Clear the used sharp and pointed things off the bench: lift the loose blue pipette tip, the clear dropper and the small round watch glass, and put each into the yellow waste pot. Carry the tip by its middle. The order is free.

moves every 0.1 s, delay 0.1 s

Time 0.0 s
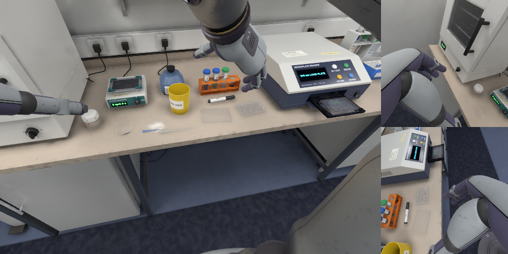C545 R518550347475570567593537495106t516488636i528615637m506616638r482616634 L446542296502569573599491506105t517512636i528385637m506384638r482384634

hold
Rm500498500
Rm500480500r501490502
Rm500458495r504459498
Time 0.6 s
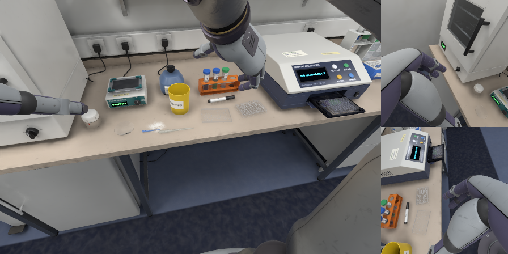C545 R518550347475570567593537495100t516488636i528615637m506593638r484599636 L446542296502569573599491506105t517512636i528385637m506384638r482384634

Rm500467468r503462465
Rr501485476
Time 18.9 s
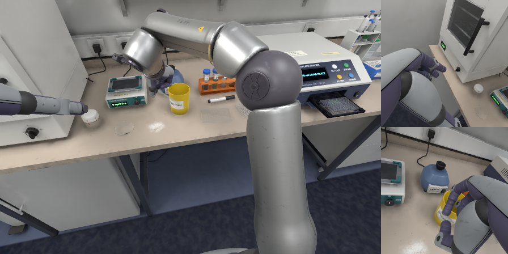C545 R468595392479597512538496592000t518537613i524561614m506532584r489529575 L446542296502568573599491506105t517512636i528385637m506384638r482384634

R492462536503506518500t500504498i500495497m500500496
R492463536503506517500r500499498
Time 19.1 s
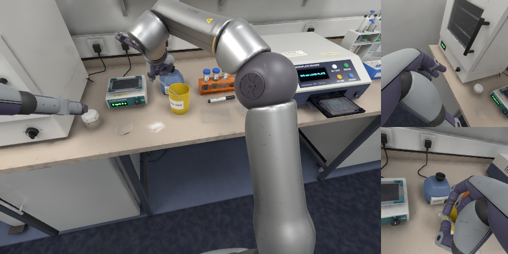C545 R465584402464592516543501590000t518538613i524561614m505532581r489529572 L446542296502568573599491506105t517512636i528385637m506384638r482384634

R494468534503506517500t500503497m500500498
R496479529504506517500
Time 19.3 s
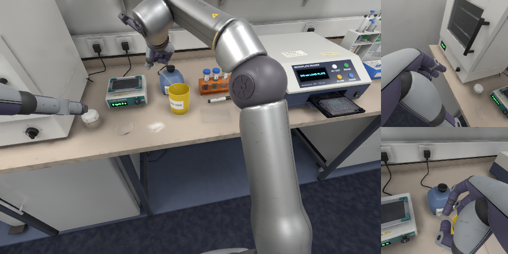C545 R463577410453586519547505588000t518538614i524561614m506532579r489528570 L446542296502568573599491506105t517512636i528385637m505384638r482384634

R501493522504505516500
R504507512503504513500t500502497i500496498
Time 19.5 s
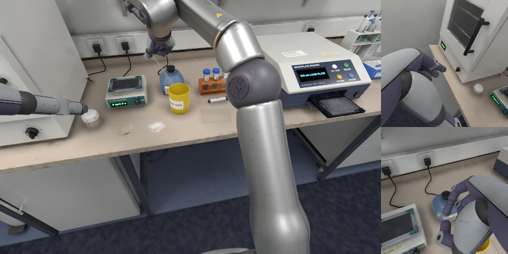C545 R463574414446581523549508587000t518538613i524561614m506532579r489528570 L446542296502568573599491506105t517512636i528385637m506384638r482384634

R505514504501503509500
R503510501t500501498i500497499
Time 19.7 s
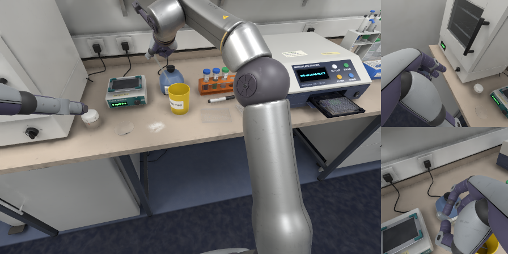C545 R464577416439575526551512585000t518538613i524561614m505532579r489528570 L446542296502568573599491506105t517512636i528385637m506384638r482384634

Rt500500498i500498499m500500502r500501501
Rm500500504r500501503
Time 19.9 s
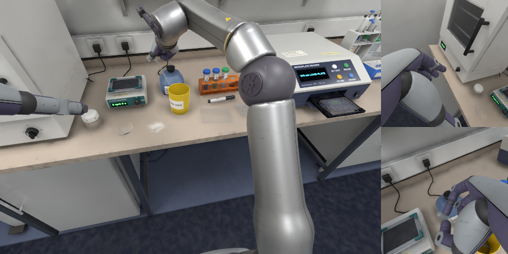C545 R464578416439574526551512585000t518538613i524561614m505532579r489528570 L446542296502569573599491506105t517512636i528385637m505384638r482384634

Rm500500505r500501504
R503502499m500500504r500500504
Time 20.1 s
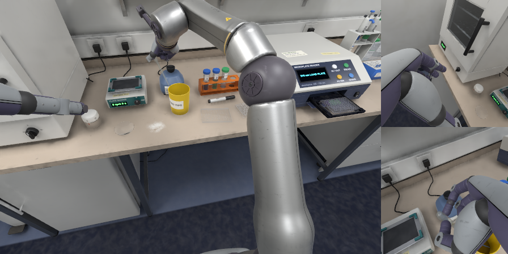C545 R464578416439575526551512585000t518537613i524561614m505532582r489529572 L446542296502569573599491506105t517512636i528385637m506384638r482384634

R510506497501501500500
R515513496
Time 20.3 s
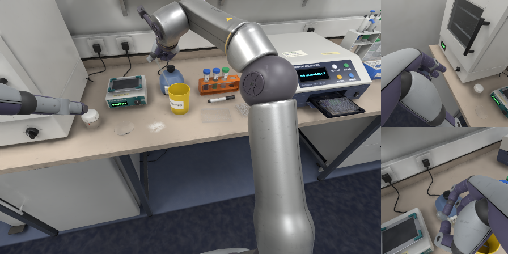C545 R465579416439575526551512585000t518537613i524561614m505532584r489529575 L446542296502569573599491506105t517512636i528385637m506384638r482384634

R515520496t499501499m500501502r500500501
R514527497
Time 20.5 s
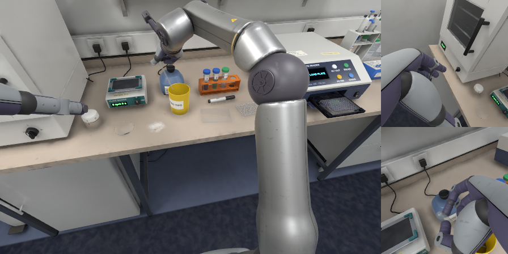C545 R469584415439574527551511585000t518537613i524561614m506532585r489528575 L446542296502569573599491506105t517512636i528385637m506384638r482384634

R513528498
R512529499
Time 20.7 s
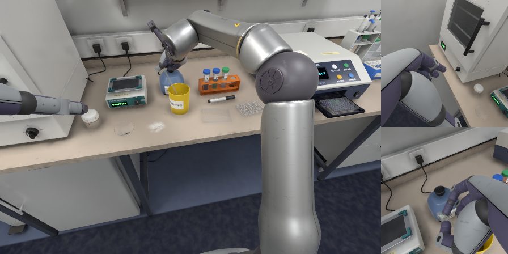C545 R472590415439574527551511585000t517537613i524561614m505533586r489528576 L446542296502569573599491506105t517512636i528385637m505384638r482384634

R511529499
R510527499
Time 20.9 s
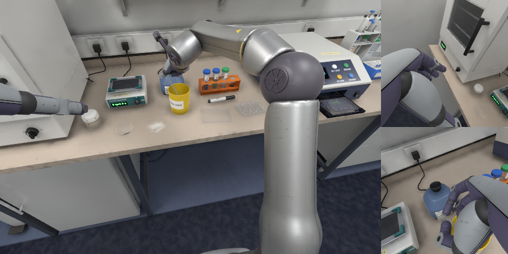C545 R474595415439574527551511585000t517537613i524561614m506533586r489528576 L446542296502569573599491506105t517512636i528385637m505384638r482384634

R509523499
R507517499
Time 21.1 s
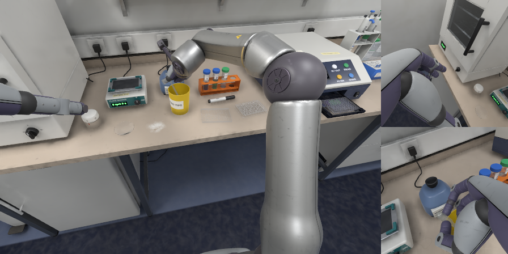C545 R476600414439574527551511585000t517537613i524561614m506533586r489528576 L446542296502569573599491506105t517512636i528385637m506384638r482384634

hold
hold
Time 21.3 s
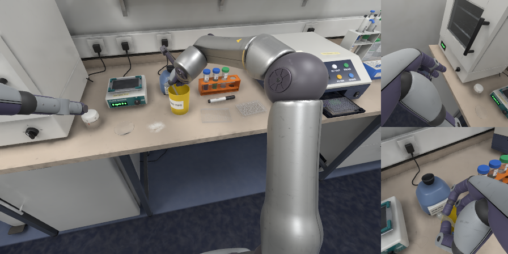C545 R477603414439574527551511585000t517537613i524561614m505533586r489528576 L446542296502569573599491506105t517512636i528385637m506384638r482384634

R500500500
hold
Ri500499499
R500499500t500501500i500499500
